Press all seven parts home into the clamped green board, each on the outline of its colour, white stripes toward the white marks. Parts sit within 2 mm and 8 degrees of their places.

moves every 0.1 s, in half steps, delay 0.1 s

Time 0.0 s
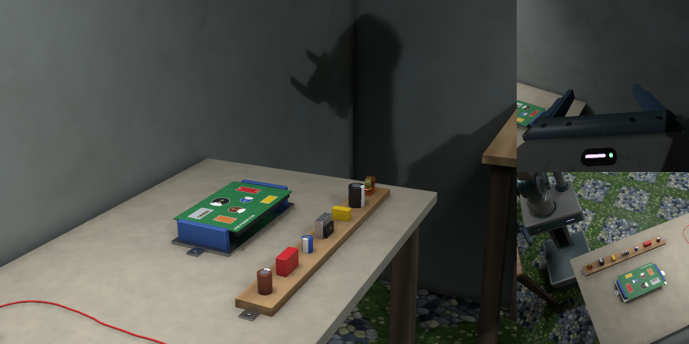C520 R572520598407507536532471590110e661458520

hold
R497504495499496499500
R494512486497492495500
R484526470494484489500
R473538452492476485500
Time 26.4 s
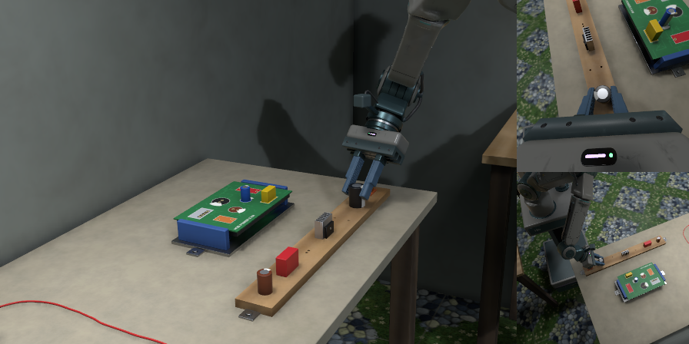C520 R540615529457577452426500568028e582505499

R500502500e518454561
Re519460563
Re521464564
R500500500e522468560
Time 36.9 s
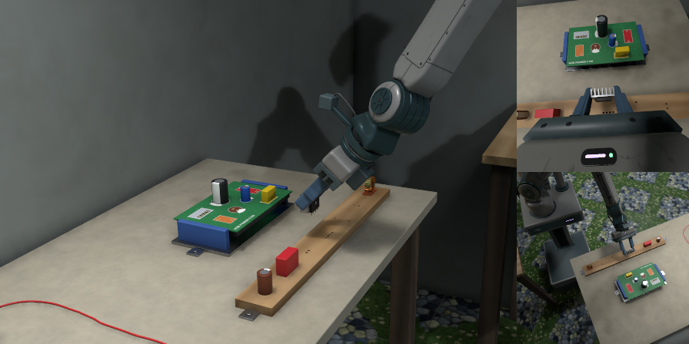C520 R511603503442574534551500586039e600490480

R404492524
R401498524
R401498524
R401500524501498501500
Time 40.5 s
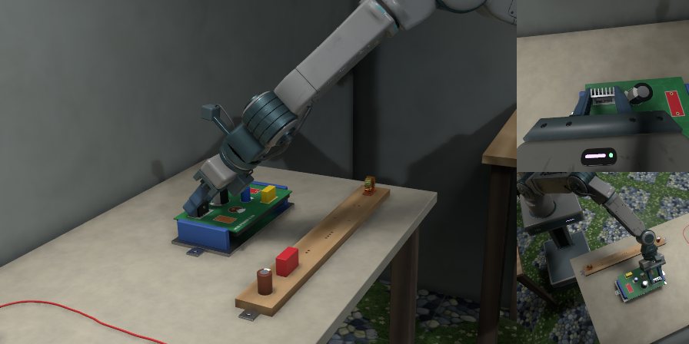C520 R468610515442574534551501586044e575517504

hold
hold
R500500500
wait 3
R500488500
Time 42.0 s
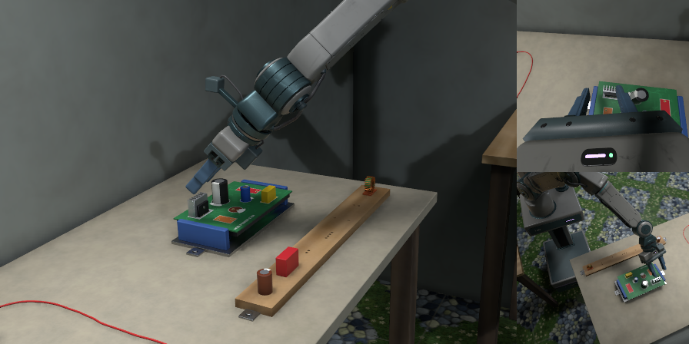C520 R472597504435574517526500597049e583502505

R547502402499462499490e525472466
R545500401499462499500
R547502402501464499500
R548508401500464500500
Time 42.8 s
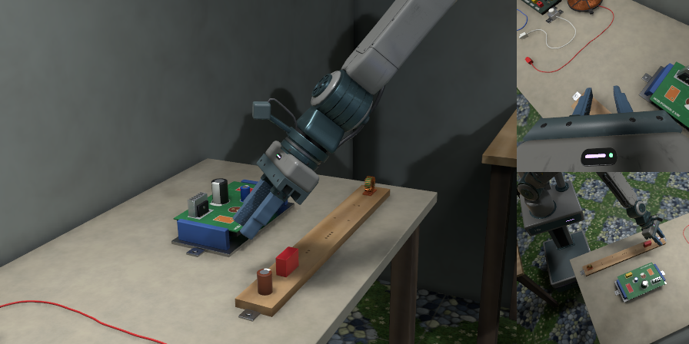C520 R492602461436574480469500595039e594498479

R519532463500466500500e492522485
R510526482500472500500e486518501
R504516493500482500500e488512508
R501506499499492499500e492506506
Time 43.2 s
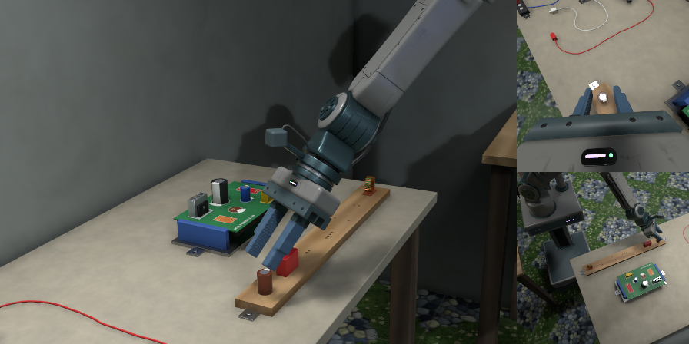C520 R496608453443574466449500586039e592502478

hold
R500498500500500500500
hold
R500502500
R499518501
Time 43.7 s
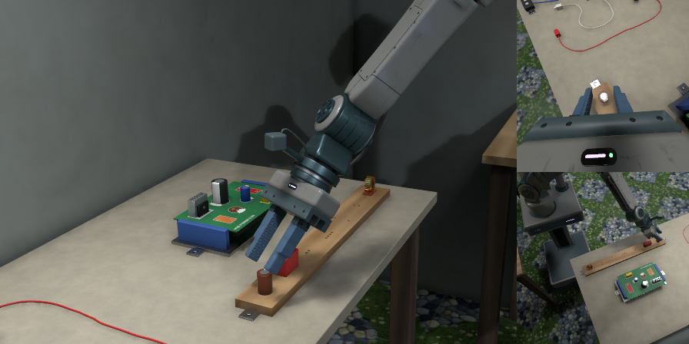C520 R496609453444575465447500585039e592502478

R497536500
R499538499
R501528499
R501514501
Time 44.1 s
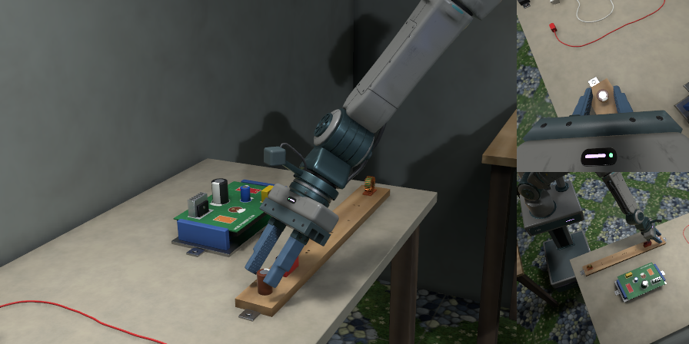C520 R495616453444575465447500585039e589507476

hold
R500500500
R500500500500498500461
hold
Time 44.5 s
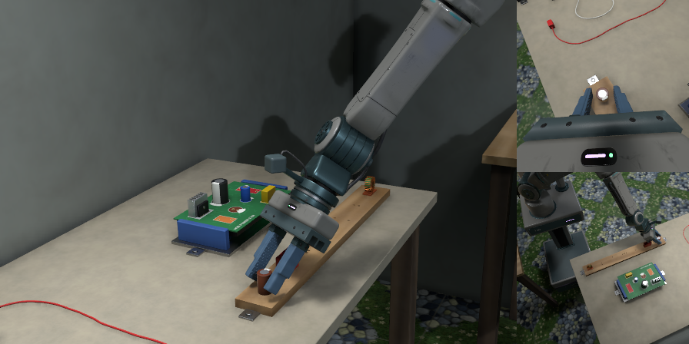C520 R496617453444575464447500585039e589508476

hold
hold
hold
hold
R500488500
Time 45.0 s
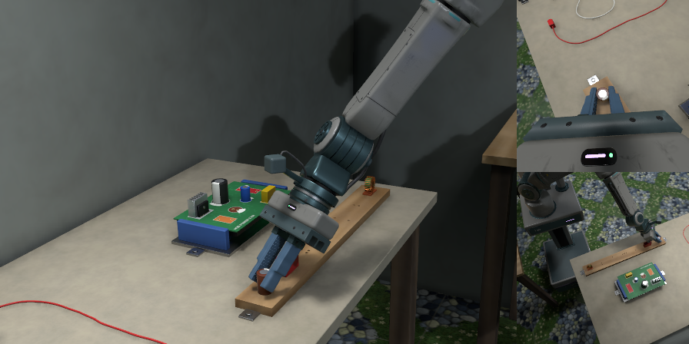C520 R496617453444575464446500584020e589508476

R501474501500502500500
R501454508500508500500
R498442517500514500500
R492444530500524500500
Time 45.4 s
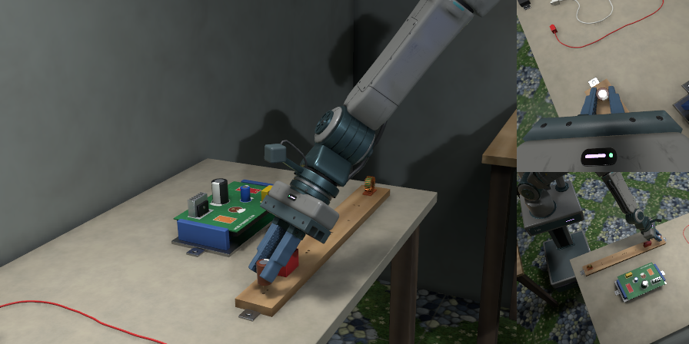C520 R495610454442574466450500586020e592501479

R487458545500532500500
R486478555500536500500
R488492559500538500500
R486498557500540500500
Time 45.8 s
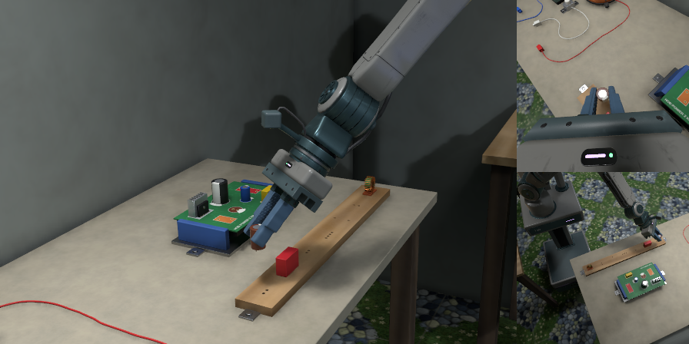C520 R493602464436575481472500596020e595497480

R486500557501540501500
R487500560503538500500
R488500559501538499500
R488500562500538500500
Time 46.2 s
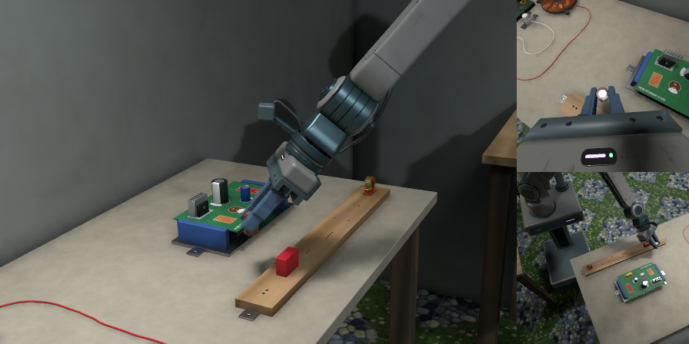C520 R490602477433575501501500600020e594498479

R489500560500538500500
R491498556501538501500
R491500559501538501500
R491500559500538500500
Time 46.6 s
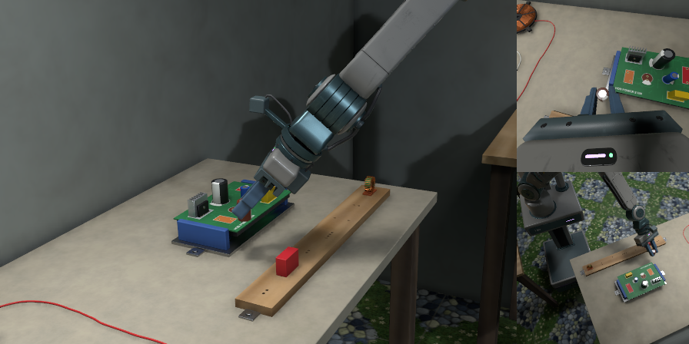C520 R488602490436574520529500596020e592500480

R491500559500538500500
R491500561500538500500
R491500559500538500500
R492498557501538501500
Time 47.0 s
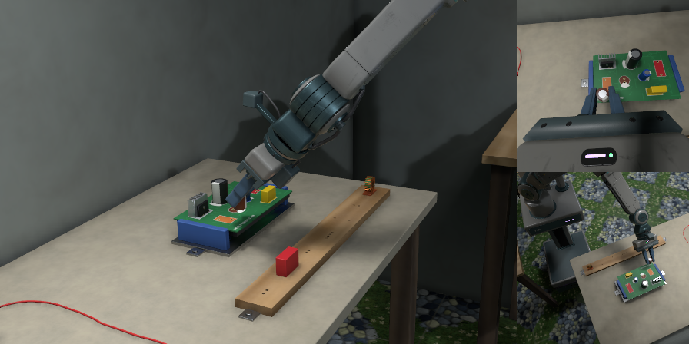C520 R486602503445575537556500583020e587504484

R495500557501538501500
R495500551500538500500
R496504544500536500500
R497510527500528500500
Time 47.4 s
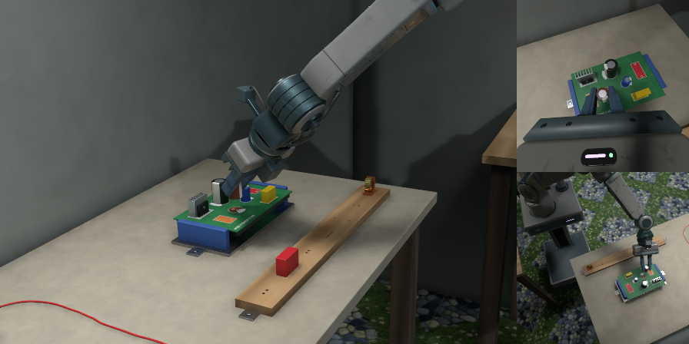C520 R485602515457574551577500564020e583510487

R501514514500518500500
R500512506501510501500
R500508503
hold
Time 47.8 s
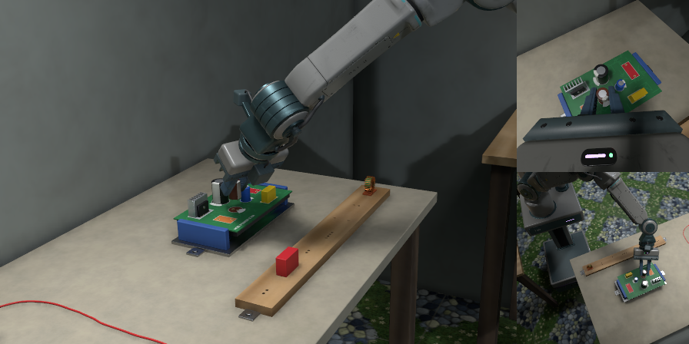C520 R485605518464574557584500554020e580514487

hold
R500500500
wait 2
R500508500499500499500
R501514499
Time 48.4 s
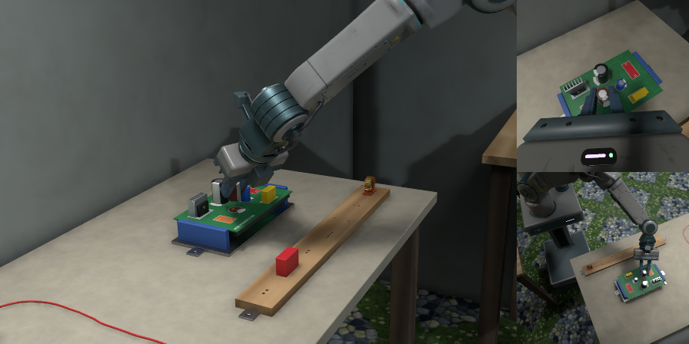C520 R485606518464574557584500554020e580515487

R500516500
R500512500
R500508500
R501508501
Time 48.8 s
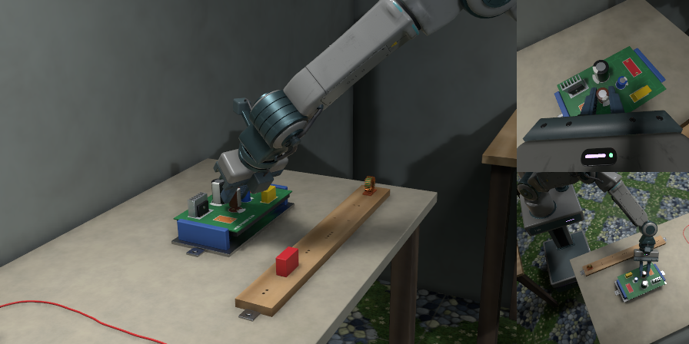C520 R484609518464574556584500554020e579516487

R501514499
R501522499
R500532500
R500540500499500499500
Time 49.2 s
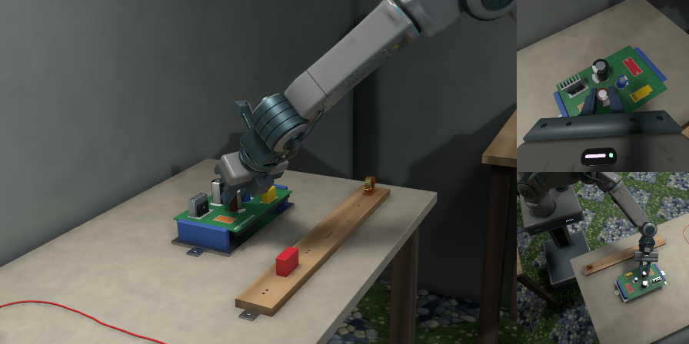C520 R485609518463574557584500554020e579518486

R500538500
R500532500
R500520500
R500508500
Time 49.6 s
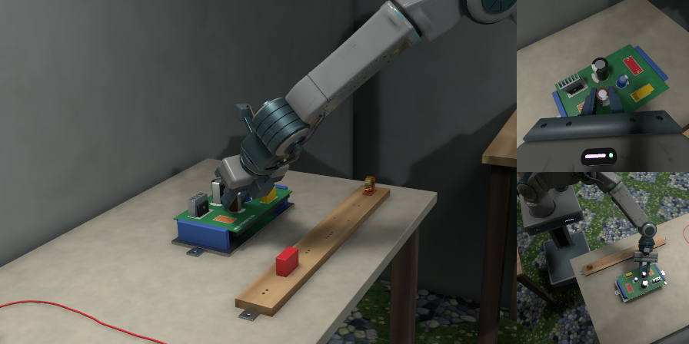C520 R485610518463573557584501554020e579518486

R500504500
hold
hold
R500504500499500499510
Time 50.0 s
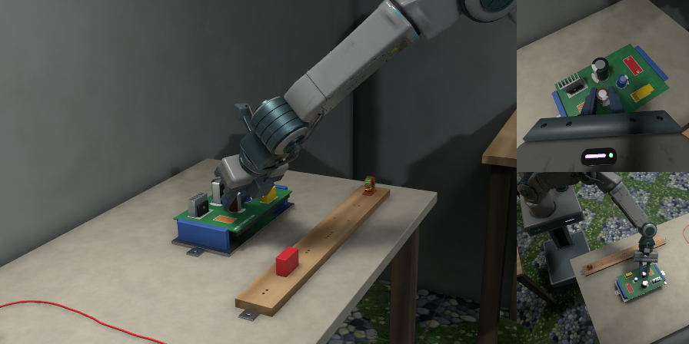C520 R485610518464574557584500554020e579517487

hold
hold
hold
hold
hold
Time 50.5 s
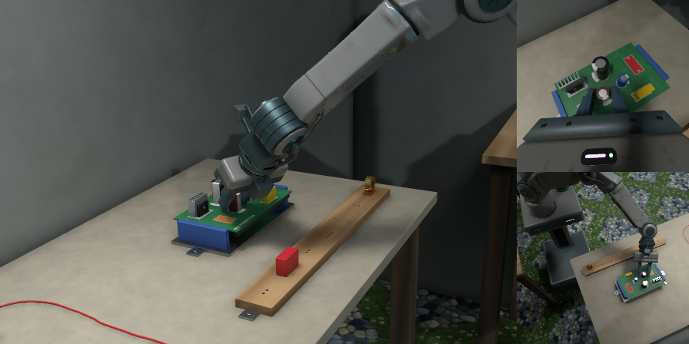C520 R484611517464575556584500554030e579518487

R501488501
R503476500
R503462500500498500500
R501454501500494500500
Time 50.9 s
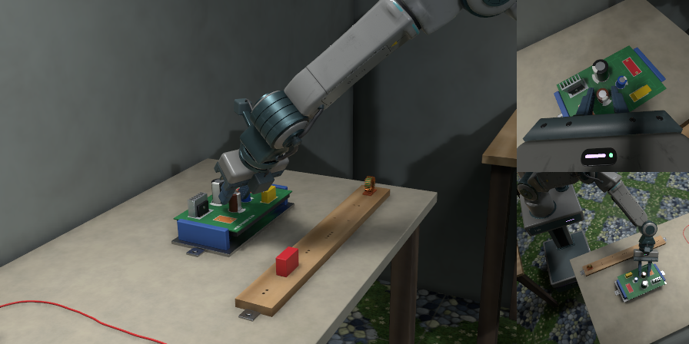C520 R485606517464575556584500554030e580514488

R515462508500490500500
R534478516500488500500
R558492525499486499500
R577498534499486499500
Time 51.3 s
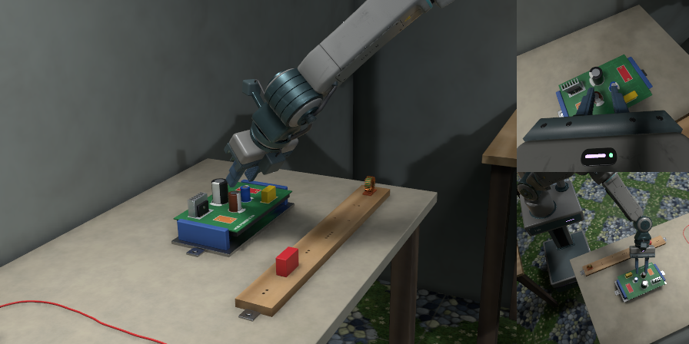C520 R490601520460575553580500560030e584506488

R587500540499486499500
R590502540499486499500
R593502540499488499500
R593502540500488497517
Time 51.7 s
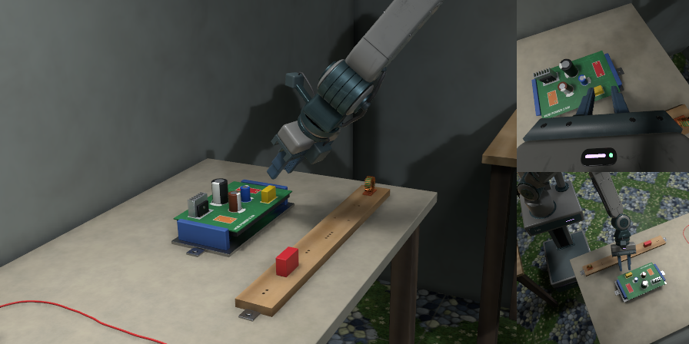C520 R511601529454575547572501570030e597492484

R592502541500486497500
R592504541499486499500e536534396
R592502538499486499500e528554396
R586502542500486500500
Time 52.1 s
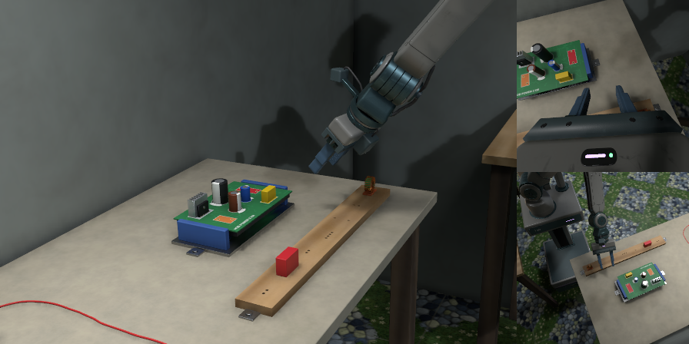C520 R531601538450576541563500577047e604498464

R582510540500488500500
R574518534500486500500
R554524524500486500500
R531528514500486500500
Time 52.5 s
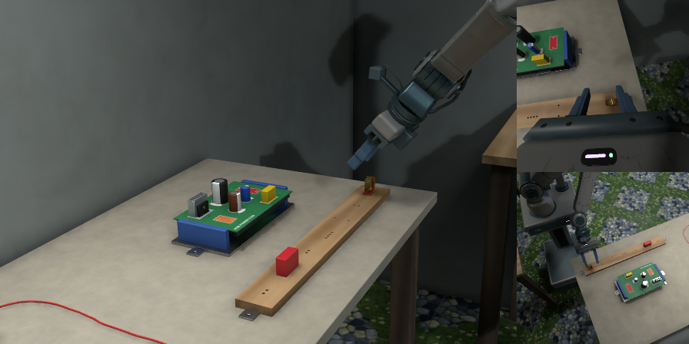C520 R547605545446576535555500584047e603510455

R513524506500490497500
R504516501500494497500
hold
R500502500
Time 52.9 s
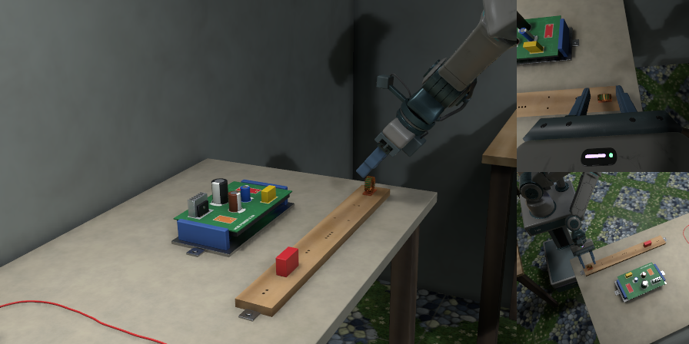C520 R548608546445577532550500586047e600515455

hold
hold
R501520501
R503538503499500501500
R502538504
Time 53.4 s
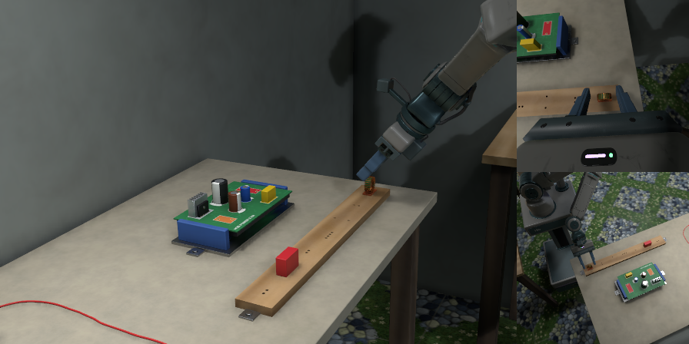C520 R549613546445577532550500586047e597519455

R501528501e488540492
R500516500e495526490
Re498510496
R500500500
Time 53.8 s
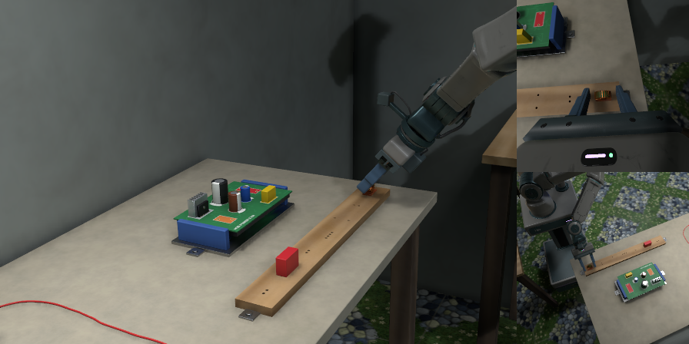C520 R549617546445577532550500586047e596525454

hold
R500500500501500501460
R500500500500500500460
R500500500500500500461
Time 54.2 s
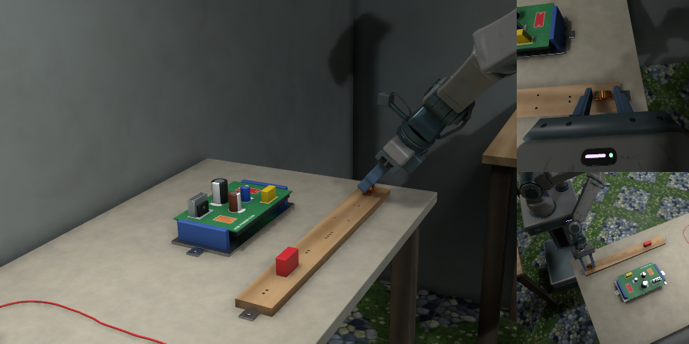C520 R549617546444577532550500586029e596525453

hold
hold
hold
R500488500
R500474500500498500500
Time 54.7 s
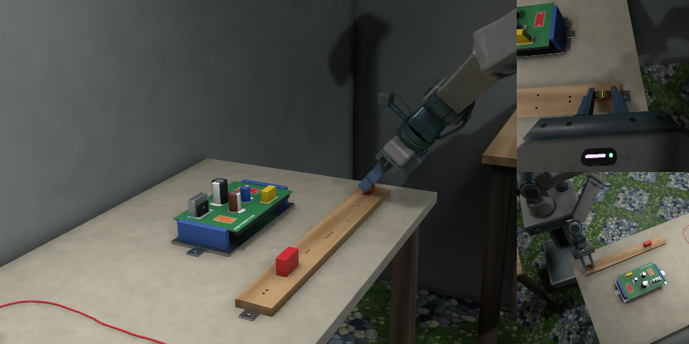C520 R549617546444577532550500586029e596525453

R493454496500494500500
R482440490500486500500
R466432481500476500500
R451436470500466500500
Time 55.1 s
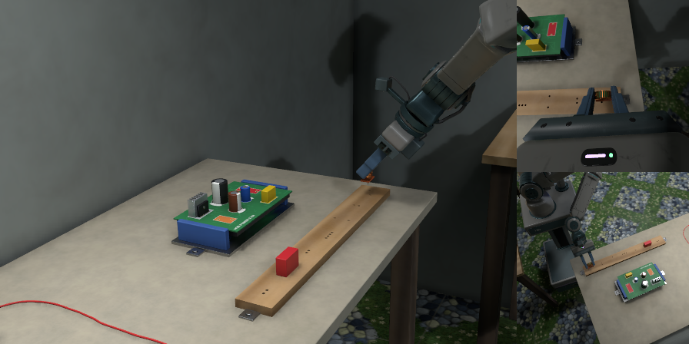C520 R546606544442577528544500590029e600512457

R441454464500462500500e506466521
R437474463500462500500e491490519
R434488463499462501500e481502521
R435496461499462501500e477508523
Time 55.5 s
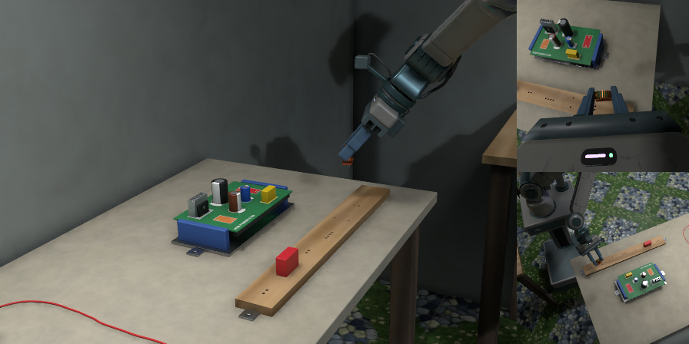C520 R533597537437577511517500599029e600507461

R437500463500462500500e474512523
R435500461500462500500e473510524
R437498463500462500500e472514526
R440498463499460501500e469518526
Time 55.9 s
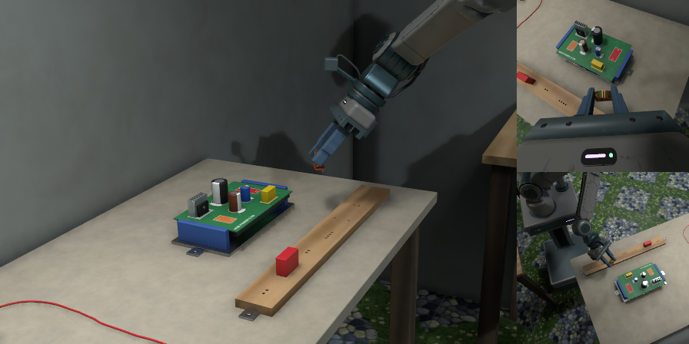C520 R518597528437577492488500599029e594510466

R440500463499460501500e469518529
R437500463500462500500e469522529
R440498463500462500500e471522530
R440498463499462501500e469524532
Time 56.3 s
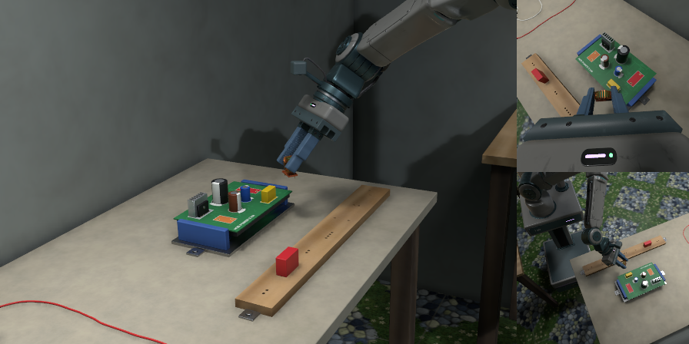C520 R505597520442577474459500591029e587514472

R441498464499462501500e468526536
R441500464500462500500e468532536
R438500464500462500500
R440504465499462501500
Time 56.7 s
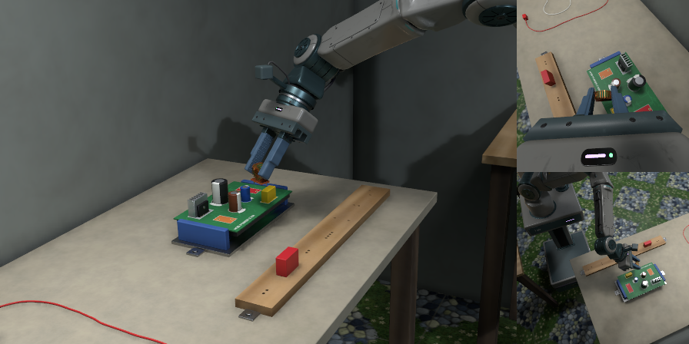C520 R492597511452577458435500576029e580521481

R449514470499464501500
R459522474499466501500
R473526482501472501500
R487528491500480500500e484540524
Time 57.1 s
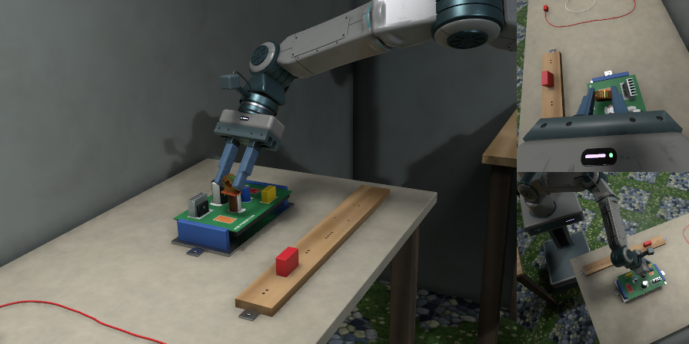C520 R481601505465577447417500555029e573531491

R496522496
R499514499499498501500
hold
R501500501
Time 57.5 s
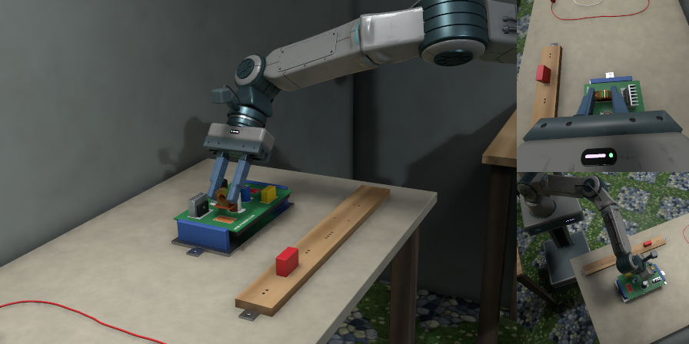C520 R480605504468577444413500550029e572534493

hold
hold
R499508499
R498516496
R500516497
